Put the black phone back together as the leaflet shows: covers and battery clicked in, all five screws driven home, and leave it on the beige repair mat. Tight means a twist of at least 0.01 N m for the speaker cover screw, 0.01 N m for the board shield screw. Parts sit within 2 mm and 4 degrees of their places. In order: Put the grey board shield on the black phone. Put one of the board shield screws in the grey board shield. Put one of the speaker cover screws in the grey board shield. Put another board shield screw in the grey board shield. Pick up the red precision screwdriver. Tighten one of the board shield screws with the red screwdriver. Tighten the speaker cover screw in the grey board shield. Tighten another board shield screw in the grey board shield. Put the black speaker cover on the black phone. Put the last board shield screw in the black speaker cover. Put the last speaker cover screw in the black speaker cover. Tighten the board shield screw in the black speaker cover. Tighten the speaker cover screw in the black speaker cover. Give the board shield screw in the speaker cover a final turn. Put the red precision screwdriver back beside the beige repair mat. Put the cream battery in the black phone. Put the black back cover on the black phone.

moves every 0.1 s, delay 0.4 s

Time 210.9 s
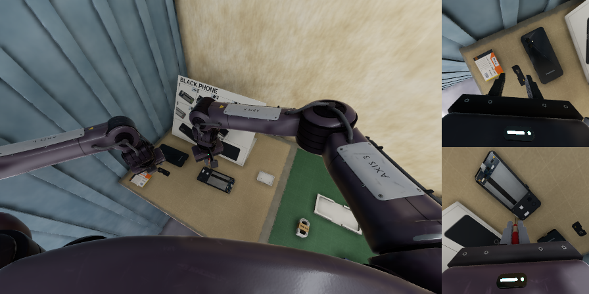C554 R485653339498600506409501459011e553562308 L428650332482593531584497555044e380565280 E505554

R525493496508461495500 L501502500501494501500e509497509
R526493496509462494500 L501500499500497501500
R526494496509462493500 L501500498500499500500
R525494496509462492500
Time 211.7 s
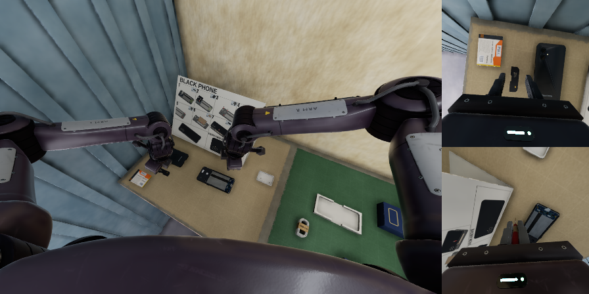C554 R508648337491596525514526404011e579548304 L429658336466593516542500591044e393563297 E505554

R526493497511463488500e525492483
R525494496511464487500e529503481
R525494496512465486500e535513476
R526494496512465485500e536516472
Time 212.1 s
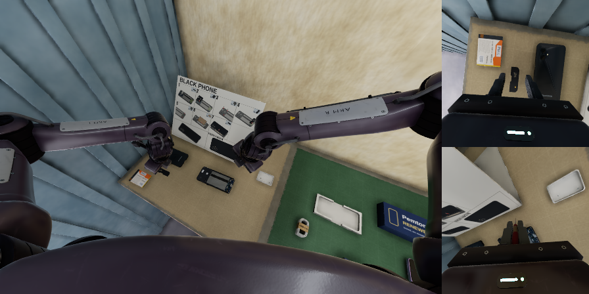C554 R519645336488593534567533434011e589540299 L429658336466593516542500591044e393563297 E505554

R525493496512466485500e533515470 L501499499
R519495497510472487500e526512473
R514496498508480490500e516508482
R508497499505488494500e509505489
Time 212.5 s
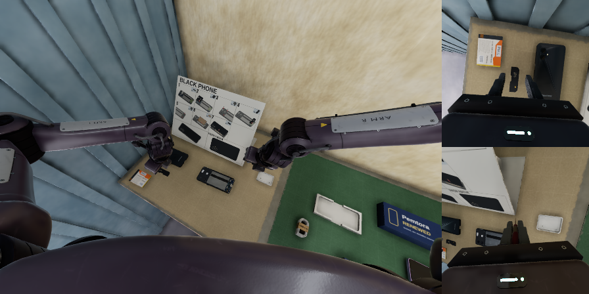C554 R528643335485590541594526479011e603540290 L429658336466593516542500591044e393564297 E505554

R504499499502494497500e505505494
R501499499501497499500
hold
hold
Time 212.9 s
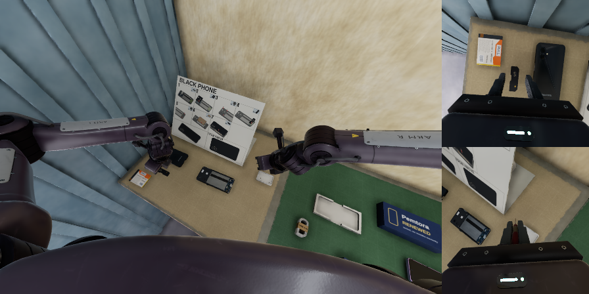C554 R538640334482585549596503529011e615545278 L429658336466593516542500591044e392564297 E505554

hold
hold
hold
R499500499 L499499499
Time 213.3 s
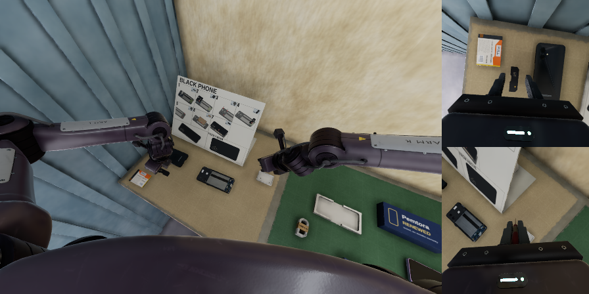C554 R540640334481585550594500535011e617546276 L429658336466593516542500591044e393564297 E505554

hold
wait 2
L500511499500500500487e504500504
L500520498e508500507
L500517498e509500507
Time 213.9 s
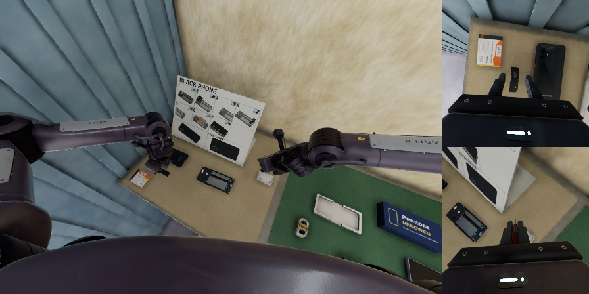C554 R539640334481585550594500535011e616546276 L429658336466593516542500591044e392563297 E505554

R500499499 L500510499e506499505
L500506499e504497504
L500503499e503498503
Le502499502
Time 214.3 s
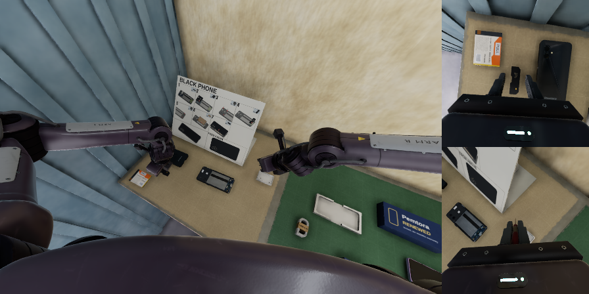C554 R539640334481585550594500535011e616546276 L429663336466593516542500591044e394563298 E505554

L500500499
hold
hold
L500500499500501500500
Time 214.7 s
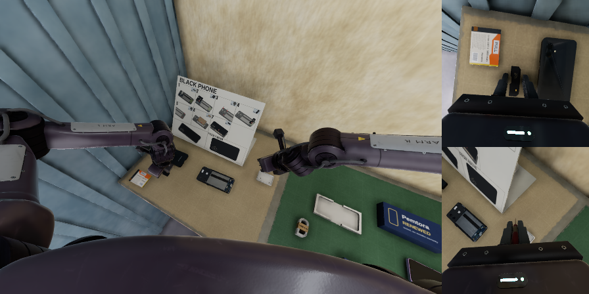C554 R539640334481585550594500535011e616546276 L429666336466593516542500591031e395562300 E505554

L500501499500501500488
hold
hold
hold
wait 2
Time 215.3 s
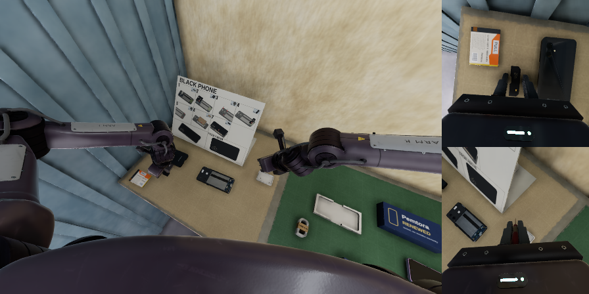C554 R539640334481585550594500535011e616546276 L429667336466593516543500591031e396562300 E505554

L499499499
L499493499500500500497
L502486499500501500500e502489503
L511483497499506499500e504482506
L522484494498512498500
